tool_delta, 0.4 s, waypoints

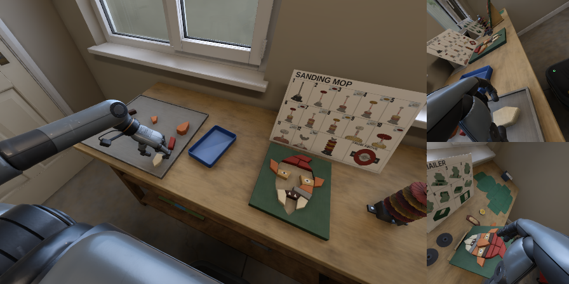R 707 161 108, -24 97 -4, 85 19 -49, 96, tips 17 -13 122, 29 106 123, 6 107 125, -18 107 121. L -219 524 397, 0 100 0, -100 0 4, 29, tips 17 -15 108, 27 -77 109, 6 -44 75, -13 -40 67. Base. Head 22 48. Camera 1342, 0 74 67, 100 0 0

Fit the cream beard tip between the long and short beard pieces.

R500500500t500500500 L499500518500500500489t500493499i500509500m500500500r500500500 B500500500 E500500
